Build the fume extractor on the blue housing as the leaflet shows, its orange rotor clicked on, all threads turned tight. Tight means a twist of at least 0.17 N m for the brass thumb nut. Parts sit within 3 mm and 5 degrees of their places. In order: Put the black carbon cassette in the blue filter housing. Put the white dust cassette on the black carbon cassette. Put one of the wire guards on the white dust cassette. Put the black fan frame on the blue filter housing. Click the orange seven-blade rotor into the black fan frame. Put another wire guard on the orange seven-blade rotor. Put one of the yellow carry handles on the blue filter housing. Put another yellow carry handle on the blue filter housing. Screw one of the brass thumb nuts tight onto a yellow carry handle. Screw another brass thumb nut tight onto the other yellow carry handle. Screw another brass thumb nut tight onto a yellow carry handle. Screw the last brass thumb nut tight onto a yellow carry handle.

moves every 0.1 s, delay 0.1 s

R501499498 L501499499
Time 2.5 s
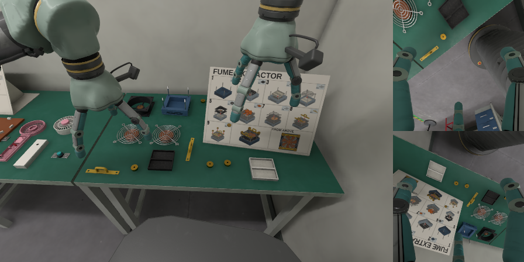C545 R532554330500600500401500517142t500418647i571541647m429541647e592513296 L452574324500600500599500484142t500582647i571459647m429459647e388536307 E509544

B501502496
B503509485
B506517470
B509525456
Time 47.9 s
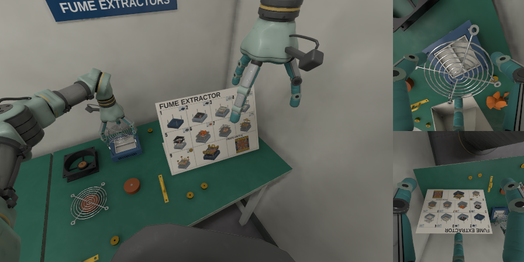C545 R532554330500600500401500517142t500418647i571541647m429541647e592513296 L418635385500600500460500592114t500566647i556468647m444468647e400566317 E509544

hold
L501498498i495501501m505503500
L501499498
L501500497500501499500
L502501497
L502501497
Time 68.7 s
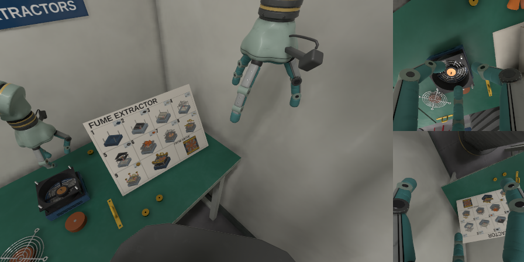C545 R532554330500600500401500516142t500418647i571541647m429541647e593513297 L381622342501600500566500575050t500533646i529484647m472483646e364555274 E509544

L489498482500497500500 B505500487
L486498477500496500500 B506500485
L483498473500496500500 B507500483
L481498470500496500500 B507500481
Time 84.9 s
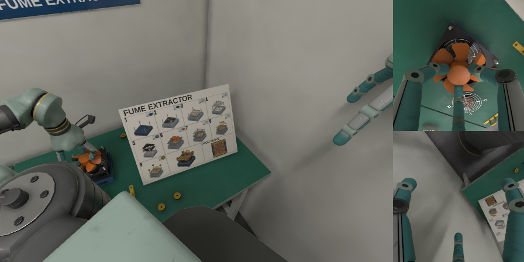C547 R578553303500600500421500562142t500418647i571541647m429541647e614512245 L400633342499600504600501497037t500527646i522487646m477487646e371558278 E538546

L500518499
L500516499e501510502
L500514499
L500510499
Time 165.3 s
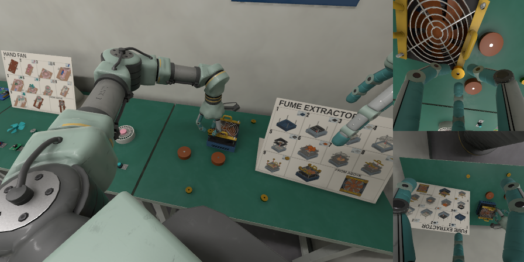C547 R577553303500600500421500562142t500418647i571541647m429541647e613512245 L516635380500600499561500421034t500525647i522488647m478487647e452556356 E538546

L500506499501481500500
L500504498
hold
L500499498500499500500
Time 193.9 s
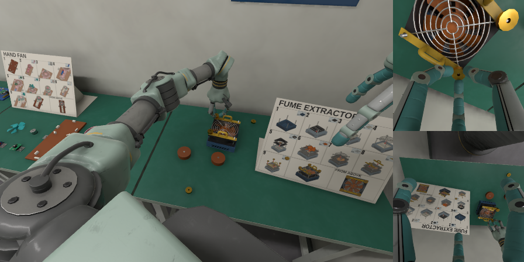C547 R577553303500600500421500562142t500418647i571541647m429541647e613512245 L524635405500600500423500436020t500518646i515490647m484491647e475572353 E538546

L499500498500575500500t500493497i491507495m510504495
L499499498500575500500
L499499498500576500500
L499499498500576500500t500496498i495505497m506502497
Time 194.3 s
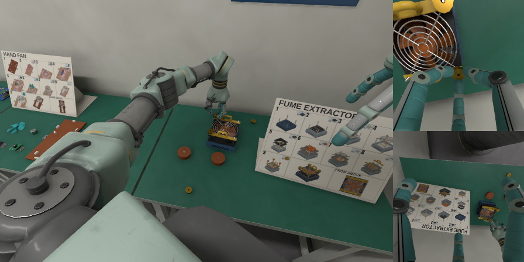C547 R577553303500600500421500562142t500418647i571541647m429541647e613512245 L523635405500600500402500518018t500517646i514491646m485492646e474570353 E538546

L500500498500576500500
L500500498500576500500
L500499498500576500500
L499499498500576500500
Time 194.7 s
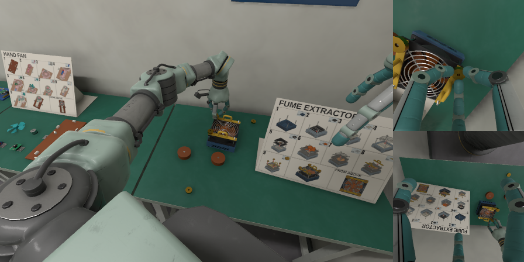C547 R577553303500600500421500562142t500418647i571541647m429541647e613512245 L524635405500600500452500588018t500517646i515491646m485492646e474567354 E538546

L499499498500576500500
L499499498500577500500
L500499498500577500500
L500499498500576500500e506500498
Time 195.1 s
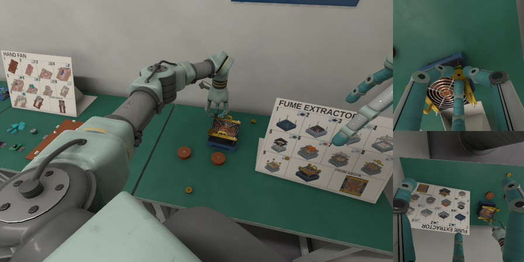C547 R577553303500600500421500562142t500418647i571541647m429541647e613512245 L523635405500600500538500593018t500517646i515491646m485492646e475565354 E538546

L500499498500576500500
L500499498500576500500
L500499498500576500500
L500499497500577500500
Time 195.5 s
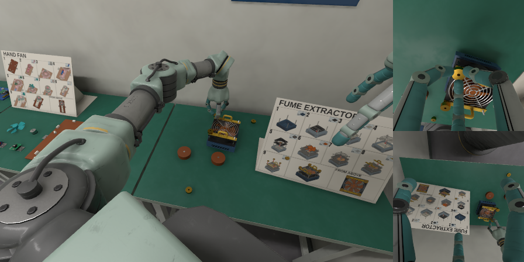C547 R577553303500600500421500562142t500418647i571541647m429541647e613512245 L523635405500600500595500530018t500517646i515491646m485492646e475564354 E538546

L500499497500577499500
L500499497500576500500
L499499498500576500500
L499499497500576500500
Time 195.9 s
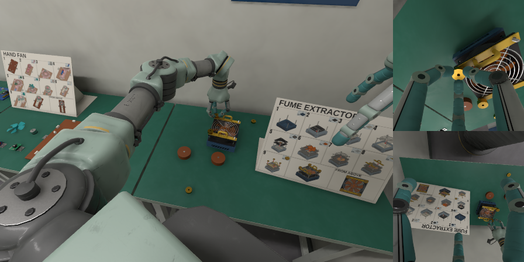C547 R577553303500600500421500562142t500418647i571541647m429541647e613512245 L524635405500600500583500445018t500517646i515491646m485492645e475562354 E538546

L500499498500576500500i495506497m505502498
L500499498500576500500
L500499497500572500500
L499499497500552500500
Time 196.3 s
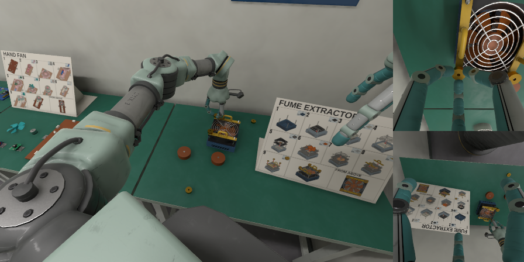C547 R577553303500600500421500562142t500418647i571541647m429541647e613512245 L524635405500600500511500401018t500517646i515492646m485492645e475561354 E538546

L499499497500528500500
hold
hold
hold
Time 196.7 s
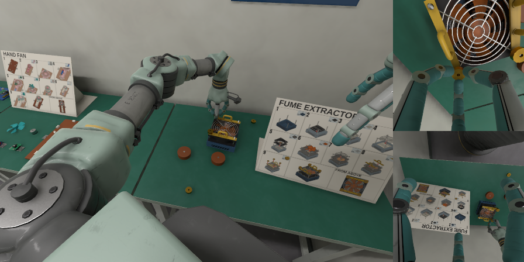C547 R577553303500600500421500562142t500418647i571541647m429541647e613512245 L523635405500600500486500401018t500517645i515492646m485492646e475560354 E538546

L499499498500500500500
hold
hold
hold
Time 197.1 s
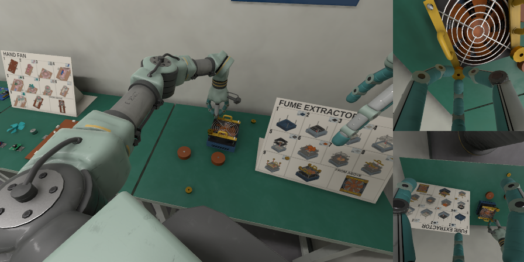C547 R577553303500600500421500562142t500418647i571541647m429541647e613512245 L523635405500600500486500401018t500517645i515492646m485492646e475560355 E538546

L499497498500490500500t500498499i497502499m502501499
L499496498500478500500t500501500i499500500m501500500
L500496498500458500500i501499500m499499500
L500497497500441500500t500501500
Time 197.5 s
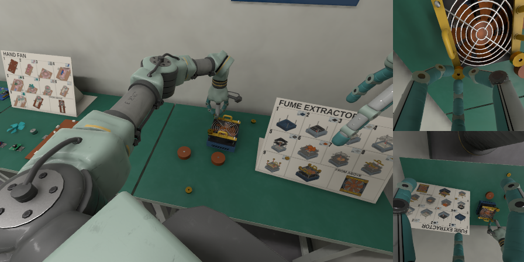C547 R577553303500600500421500562142t500418647i571541647m429541647e613512245 L523634405500600500507500400019t500518645i516492646m486491646e475560354 E538546

L499498497500430500500
L499498497500426500500
L499498498500424500500t500501500i501500500m499500500e506509499
L500498498500424500500
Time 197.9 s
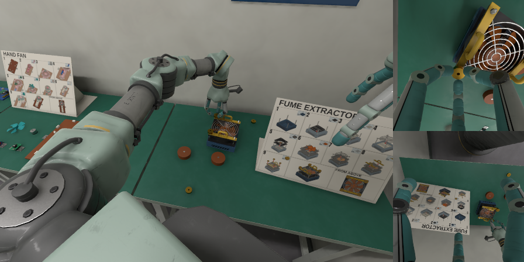C547 R577553303500600500421500562142t500418647i571541647m429541647e613512245 L523634405500600500579500438021t500518645i517491646m485491646e475561354 E538546

L500498498500424500500t500501501i501499501m498500501
L500498498500424500500t500501501
L499498498500424500500t500502501m498499501
L499498497500423500500
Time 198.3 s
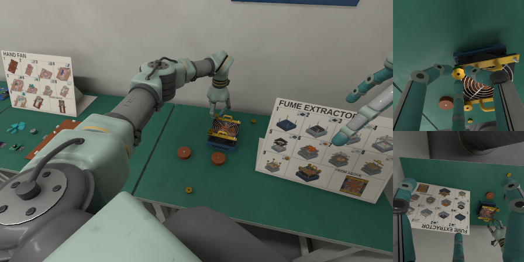C547 R577553303500600500421500562142t500418647i571541647m429541647e613512245 L523634405500600500599500511023t500519646i518490647m483491646e474563354 E538546

L500498497500424500500i500499500
L500498497500424500500
L500498498500424500500
L500498498500424500500
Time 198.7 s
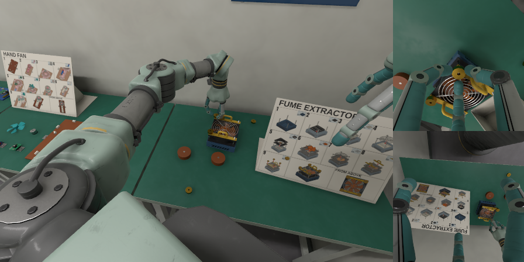C547 R577553303500600500421500562142t500418647i571541647m429541647e613512245 L523634405501600500545500589025t500521647i518490647m482490647e474565354 E538546

L500499498500424501500
L500498498500424500500
L500498497500424500500e507511498
L499498497500423500500
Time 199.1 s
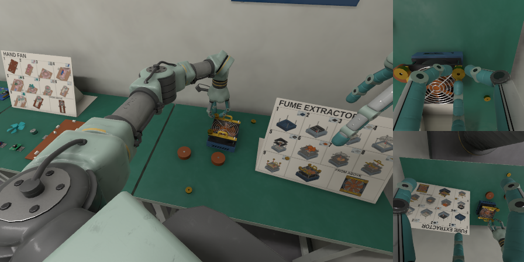C547 R577553303500600500421500562142t500418647i571541647m429541647e613512245 L523634405500600500459500591025t500521647i518489647m482490647e474567354 E538546

L500499497500423500500
L500498498500424500500
L500498498500424500500
L500498498500424500500
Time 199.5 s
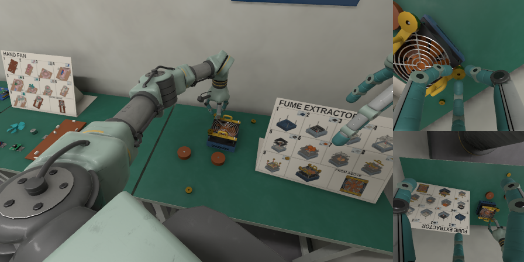C547 R577553303500600500421500562142t500418647i571541647m429541647e613512245 L523634405500600500403500526025t500521647i518489647m482490647e474570353 E538546

L500498498500424500500
L500499498500424500500
L499498498500424500500
L500498498500428500500
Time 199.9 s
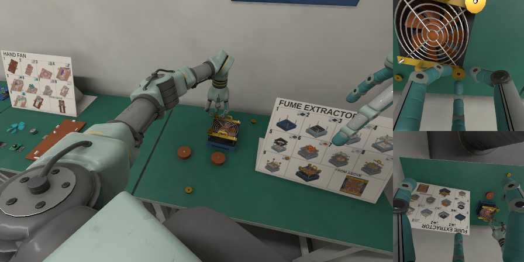C547 R577553303500600500421500562142t500418647i571541647m429541647e613512245 L523634405500600500419500441025t500521647i518489647m482490647e475572353 E538546

L500498498500448500500
hold
hold
hold
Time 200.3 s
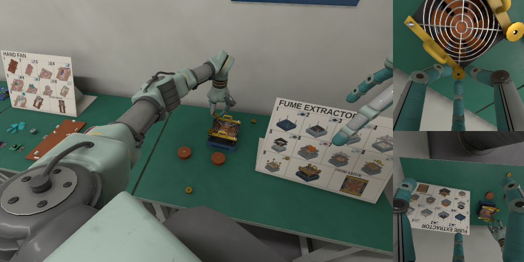C547 R577553303500600500421500562142t500418647i571541647m429541647e613512245 L524634405500600500453500412025t500521647i518489647m482490647e475573352 E538546

hold
hold
L499499498500510500500t500495500i495503500m504502500
L499500498500522500500
L499500498501541500500t500495500m504503500
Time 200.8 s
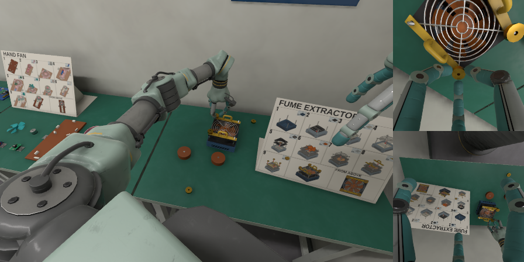C547 R577553303500600500421500562142t500418647i571541647m429541647e613512245 L523634405500600500448500414022t500519647i516490647m483490647e475573352 E538546

L500500497501558500500t500499499i498502499m502501499
L499500497500569500500t500495497i494505496m506503496
L500500498500574501500t500492496i490507494m511505494
L499499498500576501500t500493497i491507495m510504495
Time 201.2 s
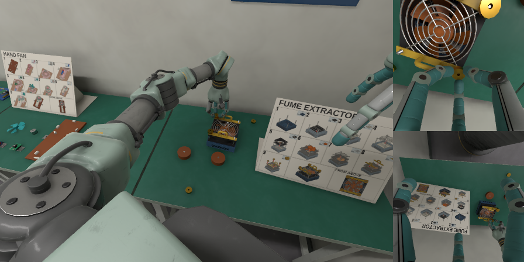C547 R577553303500600500421500562142t500418647i571541647m429541647e613512245 L524635405500600500411500454019t500517646i514491647m484492647e474571353 E538546

L499499498500576500500t500496498i495505497m508502497
L499499498500576500500m506502498
L499499498500576500500t500496498
L499499498500576500500
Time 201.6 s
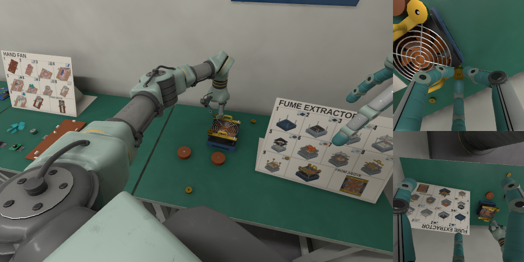C547 R577553303500600500421500562142t500418647i571541647m429541647e613512245 L524634405500600500413500549017t500517646i514491646m485492646e474568354 E538546

L499499498500576500500
L499499498500576500500
L499499498500577500500
L499500498500577500500
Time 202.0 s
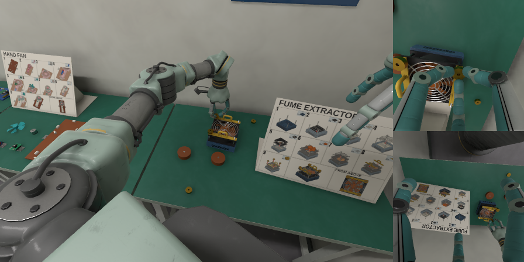C547 R577553303500600500421500562142t500418647i571541647m429541647e613512245 L523634405500600500483500599017t500517646i514491646m485492646e474566354 E538546

L500499498500576500500i495506497m507501498e507501498
L500499498500576500500
L500500498500576500500
L500500498500576500500
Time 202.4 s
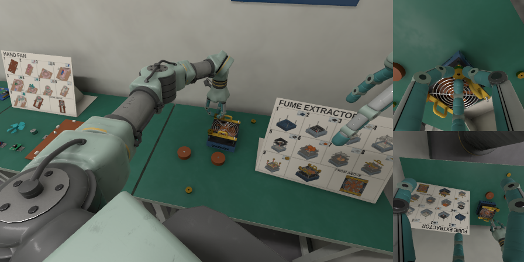C547 R577553303500600500421500562142t500418647i571541647m429541647e613512245 L523634405500600499566500575016t500516646i514492646m487492646e475565354 E538546

L500500498501576500500
L500500498501576500500
L500500498500577500500
L500500498500577500500m504502498
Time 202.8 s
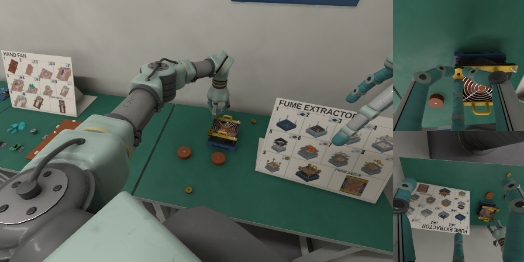C547 R577553303500600500421500562142t500418647i571541647m429541647e613512245 L523634405500600500600500497016t500516646i514492646m487492646e475563354 E538546

L500500498500577500500
L500500497500576500500
L500500497500576500500
L500500497500576500500
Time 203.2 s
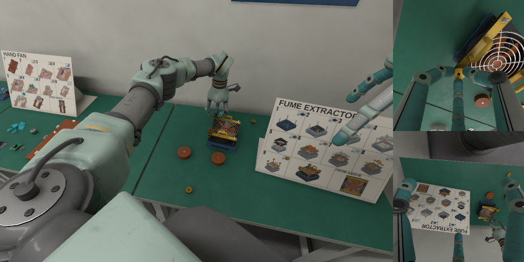C547 R577553303500600500421500562142t500418647i571541647m429541647e613512245 L523634405500600500561500421016t500516645i514492646m487492645e475561355 E538546

L500500497500573500500
L500500497500552500500
L500500497500528500500
hold
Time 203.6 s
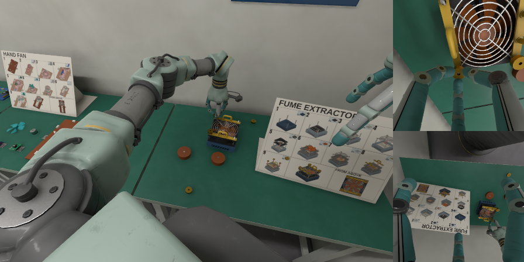C547 R577553303500600500421500562142t500418647i571541647m429541647e613512245 L523634405500600500491500400015t500516645i514492646m487492645e475560355 E538546

hold
Lm503503499
hold
L500499497500495501500t500498499i497503498m501501499
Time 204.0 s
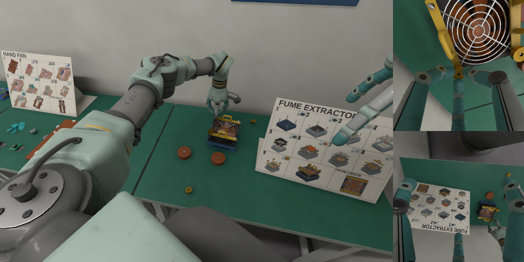C547 R577553303500600500421500562142t500418647i571541647m429541647e613512245 L523634405500600500486500401015t500516645i513492646m487492646e475560355 E538546

L500498497500485501500t500501500i501500500m501500500
L500497497500469500500t500502500i502499500m499499500
L500497497500449500500t500503500i502498500m498499500
L499498497500435500500
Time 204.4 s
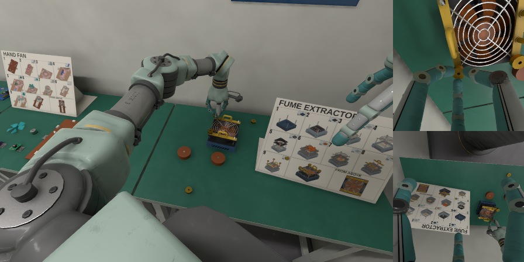C547 R577553303500600500421500562142t500418647i571541647m429541647e613512245 L523634405500600500516500401018t500518645i515492646m487491646e475560354 E538546

L499498497500427500500t500501500i501499500
L500498497500425500500i502499500m498500500
L500498498500424500500
L500498498500424500500t500501501m498499501e504509497
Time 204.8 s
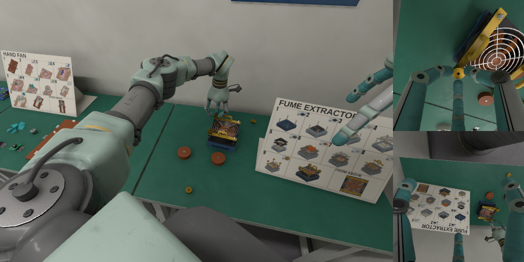C547 R577553303500600500421500562142t500418647i571541647m429541647e613512245 L523634405500600499585500447022t500519645i517490646m484491646e475561354 E538546

L500498498501424500500i501499501m498499501
L499498497501424500500t500502501
L499498498501424500500
L499498498500423500500
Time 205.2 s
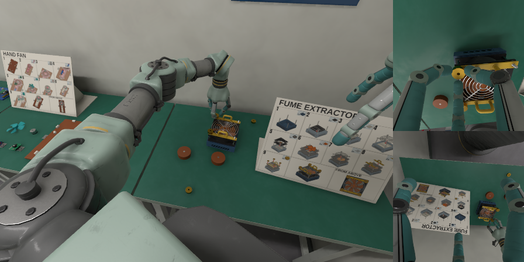C547 R577553303500600500421500562142t500418647i571541647m429541647e613511245 L523634405500600500595500532025t500520646i518489647m483490646e474563354 E538546

L500498498500423500500
L501498497500424500500
L500498497500424500500
L500498497500424500500
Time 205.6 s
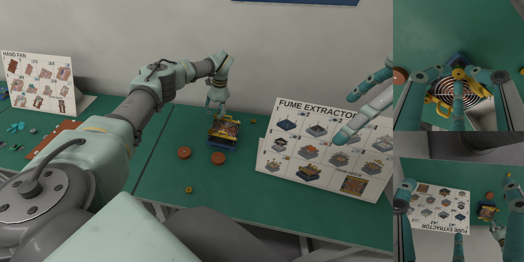C547 R577553303500600500421500562142t500418647i571541647m429541647e613511245 L524634404500600500535500594025t500521646i518489647m483490646e474565354 E538546

L499498498500424500500
L499498498501424500500
L500498498501424500500
L500499498500424500500
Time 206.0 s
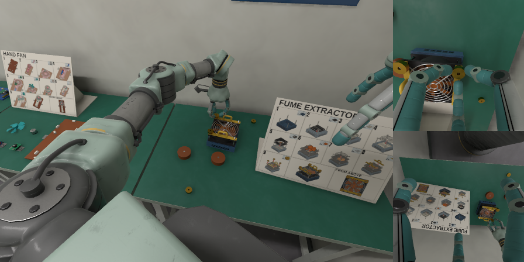C547 R577553303500600500421500562142t500418647i571541647m429541647e613511245 L523634405500600500449500586025t500521646i518489647m483490646e474566354 E538546

L500499498500424500500e509510497
L500498497500424500500
L500498497500423500500
L500498497500424500500
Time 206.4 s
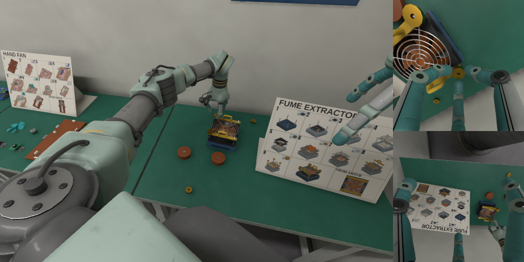C547 R577553303500600500421500562142t500418647i571541647m429541647e613511245 L523634405500600500401500515025t500521646i518489647m483490646e474569353 E538546

L500498498500424500500
L499498498500424500500
L499499498500424500500
L500498498500437500500
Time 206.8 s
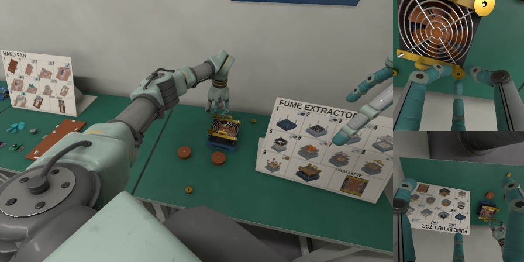C547 R577553303500600500421500562142t500418647i571541647m429541647e613511245 L523634405500600500426500433025t500521646i518489647m483490646e475571353 E538546

L500498498500460500500
hold
hold
hold
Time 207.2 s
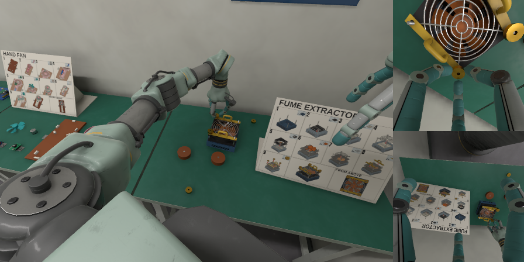C547 R577553303500600500421500562142t500418647i571541647m429541647e613511245 L523634405500600499453499412025t500521646i518489647m483490646e475572353 E538546

hold
L500500498501510500500t500496500i496503500m503502500
L500501498501522500500t500495500i495503500m504503500
L500501498500542500500
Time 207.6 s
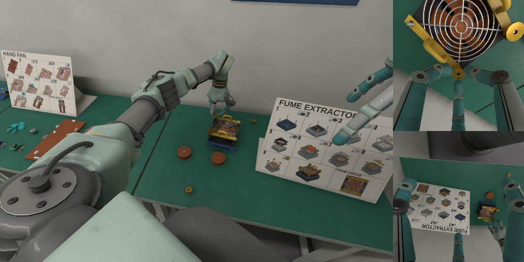C547 R577553303500600500421500562142t500418647i571541647m429541647e613511245 L524634405500600500445500416020t500518647i516491647m484491647e475572353 E538546

L499499498500558500500t500499500i498501499m501501500
L499499498500570500500t500496498i495504497m506502497
L499499498500575500500t500495497i494506496m508503496
L500499498500576500500
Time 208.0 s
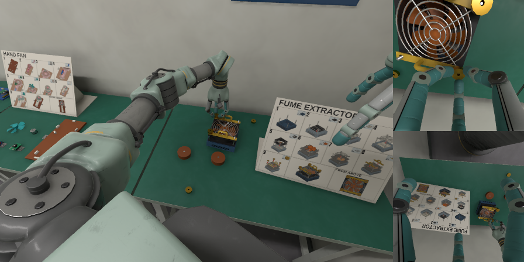C547 R577553303500600500421500562142t500418647i571541647m429541647e613511245 L523634405500600500403500474018t500517646i514491647m485492646e475570353 E538546

L500499498500576500500
L499499498500576500500m506502497
L499499498500576500500
L499499498500576500500m506501498
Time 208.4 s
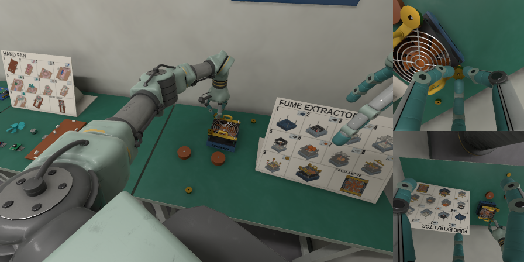C547 R577553303500600500421500562142t500418647i571541647m429541647e613511245 L524634405500600500419500559017t500517646i514492646m486493646e474568354 E538546

L499499498500576500500
L499499498500576500500e506498499
L499499498500576500500
L499500498501576500500t500498499
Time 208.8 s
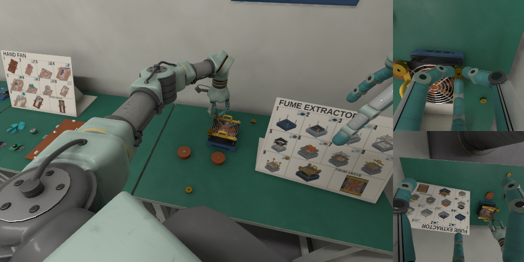C547 R577553303500600500421500562142t500418647i571541647m429541647e613512245 L524634405500600500483500599015t500515645i513492646m487493646e474566354 E538546

L499500498501577500500t500498500i494503498m505502498
L499500498500577500500t500498500i494503498
L500500498500576500500t500497499i493504496m506503497
L500501498500576500500t500496499i493505496m507503497
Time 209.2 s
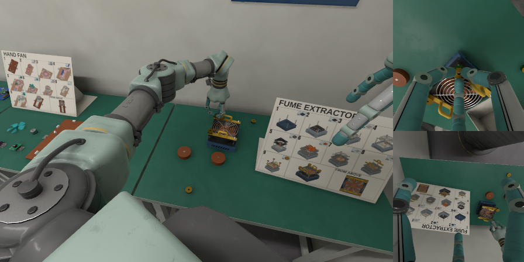C547 R577553303500600500421500562142t500418647i571541647m429541647e613512245 L523634405500600500574500568011t500513645i511493646m487494645e474564354 E538546

L500501498500576500500
L500500498500577500500
L500501498500577500500
L500501498500576500500
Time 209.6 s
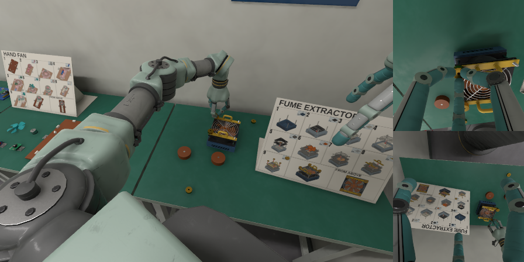C547 R577553303500600500421500562142t500418647i571541647m429541647e613512245 L523634405500600500599500486011t500512645i512492646m487494645e475562355 E538546

L500501498500576500500
L500501497500576500500
L500501497500577500500
L500501497500577500500
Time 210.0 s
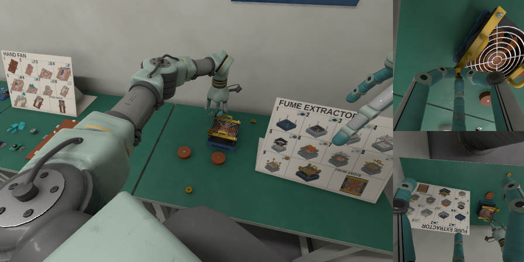C547 R577553303500600500421500562142t500418647i571541647m429541647e613512245 L523634405500600500552499414011t500512645i512493646m487494645e475561355 E538546

L500501497500572500500
L500501497500552500500
hold
hold
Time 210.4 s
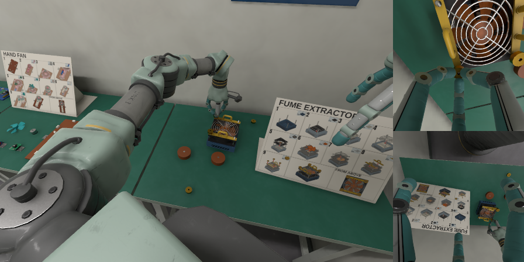C547 R577553303500600500421500562142t500418647i571541647m429541647e613512245 L523634405500600500488500401011t500512645i512493646m487494645e476560355 E538546

hold
hold
hold
hold
L500499497500490500500t500499499i494504497m506502497
